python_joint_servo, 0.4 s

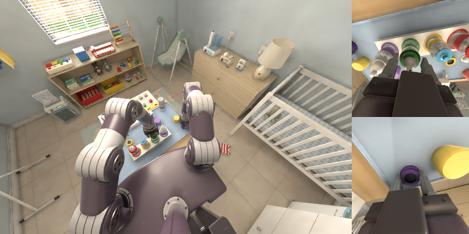R joints 26 62 40 71 2 7 -115, 379 -343 24, 0 1 -100, 100 -4 0, 47. L joints -38 54 20 88 0 18 -155, 382 -66 140, 1 -1 -100, 22 98 0, 61. Torso joints 863. Base. Camera 0 -38 944, 46 -26 -85, -50 -87 0
right.servo_j([0.446, 1.088, 0.692, 1.248, 0.027, 0.116, -2.008])
right.gripper.move(0.047)
left.servo_j([-0.665, 0.944, 0.342, 1.541, 0.008, 0.305, -2.708])
left.gripper.move(0.061)
torso.move(0.863)
base.move(0.000, 0.000, 0.000)

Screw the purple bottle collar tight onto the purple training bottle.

right.servo_j([0.446, 1.095, 0.690, 1.242, 0.026, 0.117, -2.008])
right.gripper.move(0.037)
left.servo_j([-0.663, 0.936, 0.348, 1.539, 0.019, 0.309, -2.186])
